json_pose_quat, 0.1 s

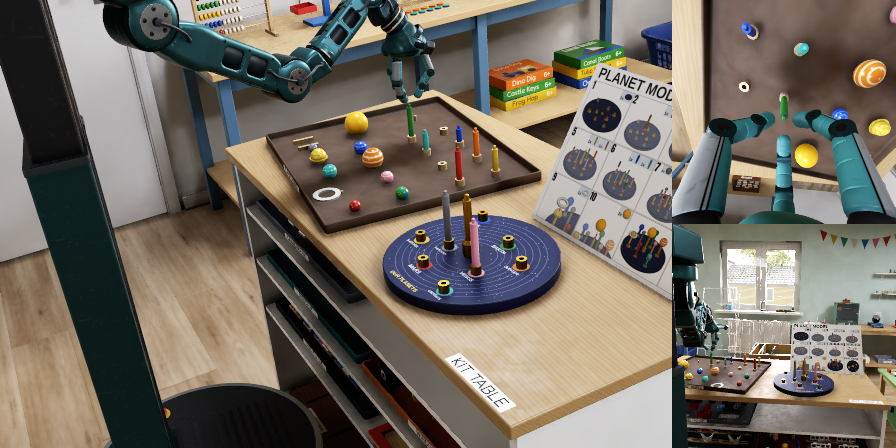R 631 180 123, 0 0 -100, -97 24 0, 26, tips 0 -21 152, 18 10 152, -18 11 152. Base. Camera -9 -1519 755, 22 86 -46, 94 -31 -12
{"arm": {"position": [0.631, 0.180, 0.123], "rotation": [0.000, -0.615, 0.789, -0.002], "gripper": 0.026, "thumb": [0.000, -0.021, 0.152], "index": [0.018, 0.010, 0.152], "middle": [-0.018, 0.011, 0.152]}, "base": [0.000, 0.000, 0.000]}

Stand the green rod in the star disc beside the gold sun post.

{"arm": {"position": [0.631, 0.180, 0.117], "rotation": [0.001, -0.614, 0.789, -0.001]}}
